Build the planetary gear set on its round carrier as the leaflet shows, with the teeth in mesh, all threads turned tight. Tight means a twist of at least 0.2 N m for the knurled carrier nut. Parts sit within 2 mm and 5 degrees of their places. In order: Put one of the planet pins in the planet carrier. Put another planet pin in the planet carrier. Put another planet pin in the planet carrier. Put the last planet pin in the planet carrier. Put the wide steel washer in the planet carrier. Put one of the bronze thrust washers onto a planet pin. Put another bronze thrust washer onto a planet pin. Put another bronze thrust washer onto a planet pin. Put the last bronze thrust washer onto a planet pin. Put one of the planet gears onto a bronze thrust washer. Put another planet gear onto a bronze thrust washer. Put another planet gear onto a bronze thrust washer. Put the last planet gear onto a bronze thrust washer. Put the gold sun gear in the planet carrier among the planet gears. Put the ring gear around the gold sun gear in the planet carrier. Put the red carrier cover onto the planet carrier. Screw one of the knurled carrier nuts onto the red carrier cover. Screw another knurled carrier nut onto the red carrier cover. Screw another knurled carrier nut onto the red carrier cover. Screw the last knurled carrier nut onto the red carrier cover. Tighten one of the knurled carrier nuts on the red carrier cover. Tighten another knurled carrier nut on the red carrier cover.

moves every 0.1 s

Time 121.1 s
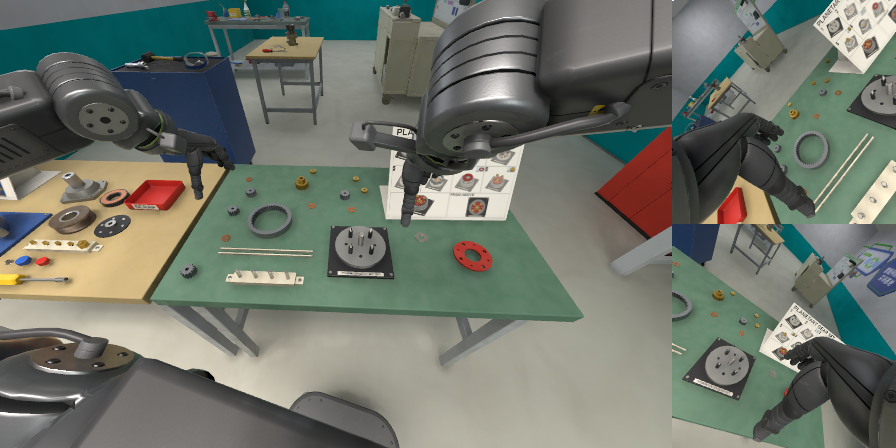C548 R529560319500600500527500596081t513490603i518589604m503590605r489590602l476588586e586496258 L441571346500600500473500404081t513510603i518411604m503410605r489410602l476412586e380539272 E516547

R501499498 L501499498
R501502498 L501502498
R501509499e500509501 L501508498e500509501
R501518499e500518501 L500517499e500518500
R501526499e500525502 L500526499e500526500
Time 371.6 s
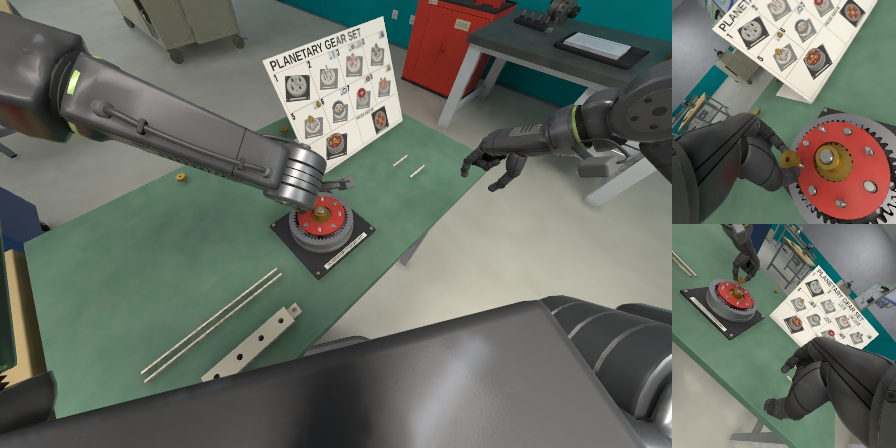C558 R568580327500600500426500567025t512513605i512566606m505536562r491533555l482533550e628563256 L482601327500600500539500408011t513477604i512444605m506463553r492465548l482466543e427518292 E487557

hold
hold
L500500499
L500502499
L500504499
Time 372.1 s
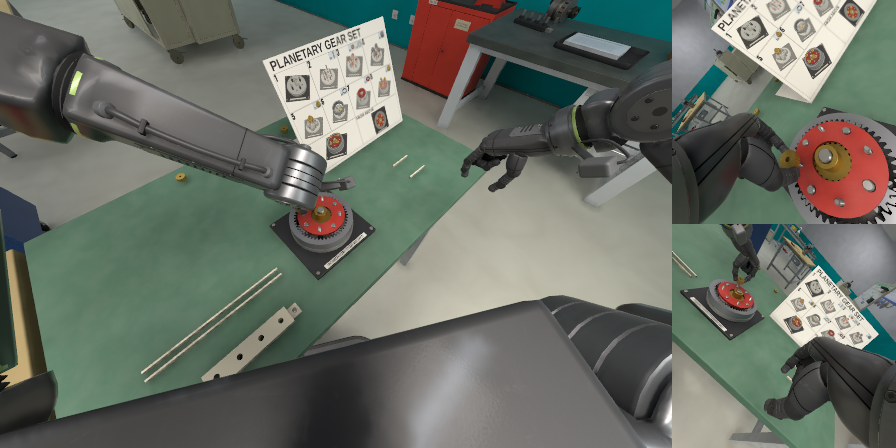C558 R568580327500600500426499567025t512513605i512566606m505536562r491533555l482533550e628563257 L482601327500600500539500408011t513477604i512444605m506463553r492465548l482466543e428518292 E487557

L500506499
L500506499
L500506499
L500504499t499486496m500499500r500499499l500499499
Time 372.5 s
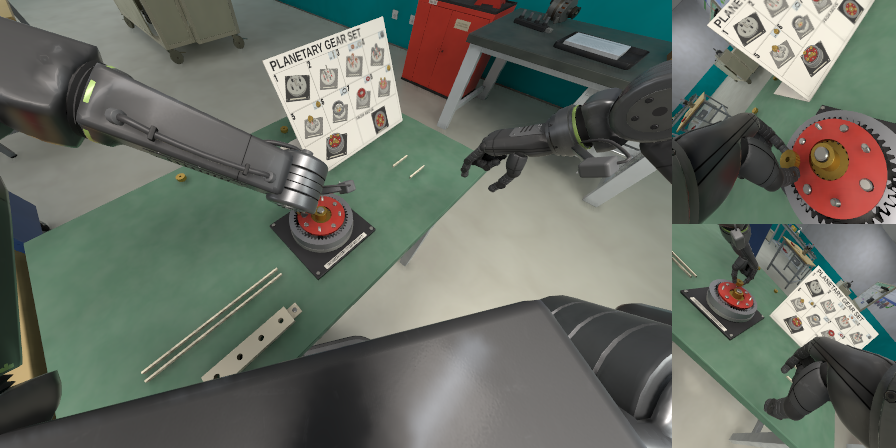C558 R568580327500600500426499567025t512513605i512566606m505536562r491533555l482533550e628563257 L482604327500600500539500408011t513477604i512444605m506463553r492465548l482466543e428520293 E487557

L499502499
hold
hold
hold
L499500499500504500500
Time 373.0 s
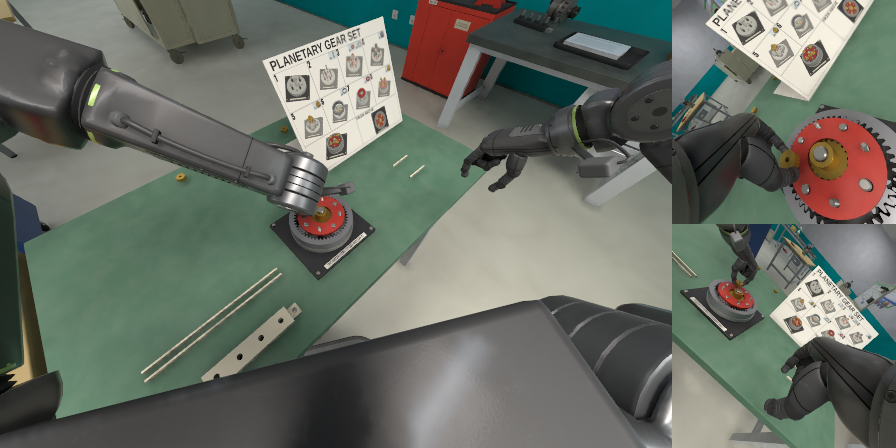C558 R568580327500600500426499567025t512513605i512566606m505536562r491533555l482533550e628563257 L482604327500600500539500408011t512477604i512444605m506462553r492465547l482465543e428520294 E487557

L499500499500521500500e485498494
L499500499500540500500
L499500499500554499500e460499482
L499500499500560499500
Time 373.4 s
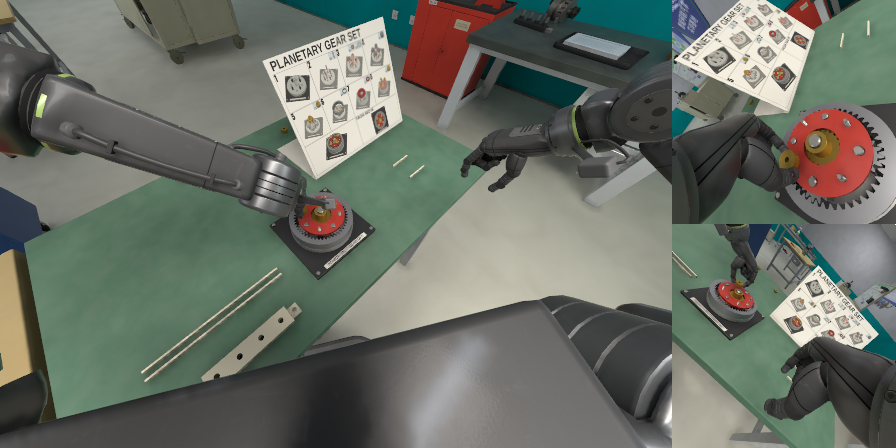C558 R568580327499600500426499567025t512513605i512566606m505536562r491533555l482533550e628563257 L483605328500600499492499400011t512477604i512444605m506462553r492465547l482465543e420520291 E487557

R499499499 L500499499500562499500
L500500498500561500500e471503484
L500500498500553499500e484500490
L499499499500544498500t502486496r499499500e496496495
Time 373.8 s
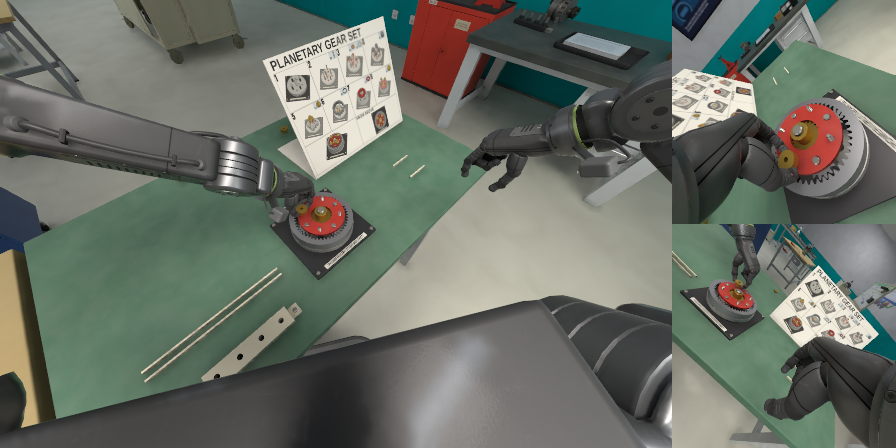C558 R568580327499600500426499567025t512513605i512566606m505536562r491533555l482533550e628564256 L483605327498600499430498429011t511476604i512444605m506462553r492465547l482465543e410520284 E487557

L500499500501537498500
L500499500501537499500
L501499499501542499500
L500499499499550499500
